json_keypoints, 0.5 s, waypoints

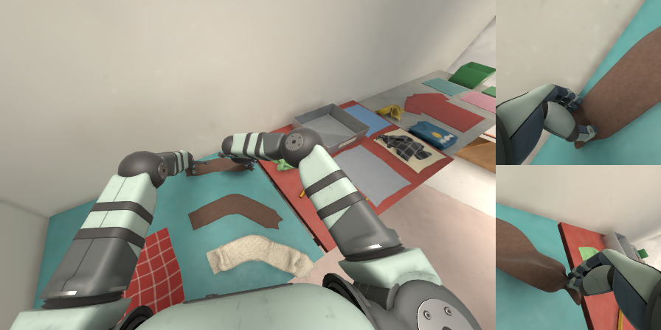R 607 -77 886, 1 2 -100, 82 -58 0, 0, tips 13 31 105, 18 43 106, 3 42 105, -11 38 102. L 672 198 817, -1 2 -100, -96 -26 0, 46, tips 13 -10 104, 18 -69 106, 3 -69 106, -10 -69 102. Base. Head -8 52. Camera 131 -10 1499, 61 -9 -79, -14 -99 0
{"right": {"points": [606.1, -78.6, 1005.8, 598.7, -71.0, 885.9, 615.1, -82.5, 885.8], "thumb": [12.9, 31.0, 104.8], "index": [18.2, 43.3, 105.8], "middle": [2.9, 42.2, 105.0], "ring": [-10.8, 38.4, 102.3]}, "left": {"points": [672.6, 195.2, 937.0, 639.7, 189.1, 817.1, 703.6, 206.6, 816.9], "thumb": [12.6, -9.9, 104.4], "index": [17.9, -68.9, 105.7], "middle": [2.9, -68.7, 105.8], "ring": [-10.4, -68.8, 101.9]}, "base": [0.0, 0.0, 0.000], "head": [-0.138, 0.908]}

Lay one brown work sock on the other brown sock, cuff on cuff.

{"right": {"points": [606.5, -78.6, 1006.5, 598.2, -71.8, 886.5, 614.9, -83.4, 886.5], "thumb": [19.4, 72.0, 78.0], "index": [15.2, 18.7, 91.2], "middle": [4.6, 29.6, 97.4], "ring": [-10.8, 39.0, 102.3]}, "left": {"points": [672.2, 194.6, 930.5, 639.6, 188.7, 810.6, 703.0, 206.0, 810.5], "thumb": [12.2, -10.4, 104.8], "middle": [3.9, -68.4, 104.7], "ring": [-10.8, -69.6, 102.1]}, "base": [-0.7, -0.2, 0.000], "head": [-0.136, 0.908]}
